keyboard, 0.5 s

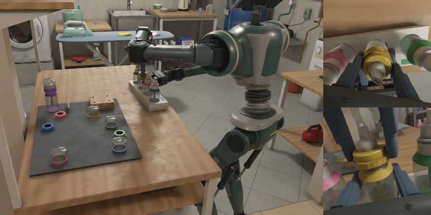R -82 558 1465, -93 7 -36, -36 1 93, 53. L -81 513 1465, 0 100 1, -3 -1 100, 54. Base. Camera 639, 2 44 90, 100 -3 0

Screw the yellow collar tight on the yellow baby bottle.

R> x9 L> w1 e16 x13
